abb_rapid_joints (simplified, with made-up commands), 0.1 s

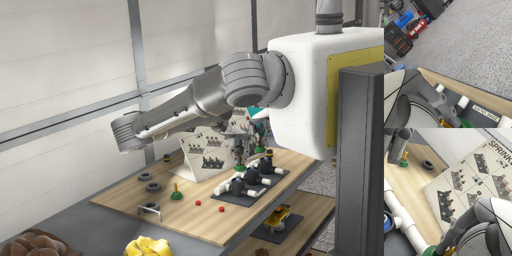R joints 34 59 -52 118 51 -51 17, 580 -206 144, 0 0 -100, 69 73 0, 1, tips 17 40 135, 26 58 135, 7 57 136, -11 45 65. L joints 55 38 -72 117 68 -54 -10, 483 -31 144, 0 0 -100, 8 100 0, 1, tips 17 -40 134, 26 -57 136, 7 -58 136, -11 -44 66. Torso joints 838. Base. Camera -700 833 741, 83 -47 -30, -52 -85 -7
T_ROB_R: MoveAbsJ [33.8,58.7,-52.5,118.4,51.2,-51.1,16.9], v10, fine, tool0;
T_ROB_R: g_MoveTo 1.5;
T_ROB_R: Set_thumb [16.8,40.2,134.6];
T_ROB_R: Set_index [25.8,58.4,135.3];
T_ROB_R: Set_middle [7.4,57.3,135.8];
T_ROB_R: Set_ring [-10.7,44.7,65.1];
T_ROB_L: MoveAbsJ [54.5,38.0,-72.0,117.3,68.2,-53.5,-9.9], v10, fine, tool0;
T_ROB_L: g_MoveTo 0.8;
T_ROB_L: Set_thumb [16.8,-40.2,134.4];
T_ROB_L: Set_index [25.8,-56.7,135.8];
T_ROB_L: Set_middle [7.1,-57.6,135.6];
T_ROB_L: Set_ring [-10.6,-44.5,66.2];
Set_torso [838.2];
Set_base [0.0,0.0,0.0];

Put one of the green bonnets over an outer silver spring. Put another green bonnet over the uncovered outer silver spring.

T_ROB_R: MoveAbsJ [32.4,59.4,-52.3,119.7,50.1,-50.9,17.4], v60, fine, tool0;
T_ROB_R: g_MoveTo 0.0;
T_ROB_R: Set_thumb [17.7,44.7,133.4];
T_ROB_R: Set_index [25.6,55.8,134.7];
T_ROB_R: Set_middle [6.7,54.8,134.3];
T_ROB_R: Set_ring [-10.6,44.2,65.8];
T_ROB_L: MoveAbsJ [53.5,39.2,-72.1,118.7,67.4,-53.3,-9.8], v60, fine, tool0;
T_ROB_L: g_MoveTo 0.0;
T_ROB_L: Set_thumb [17.7,-46.5,132.2];
T_ROB_L: Set_index [24.8,-53.1,134.5];
T_ROB_L: Set_middle [6.9,-54.3,134.1];
T_ROB_L: Set_ring [-10.6,-44.0,66.8];
Set_base [0.1,0.1,0.0];
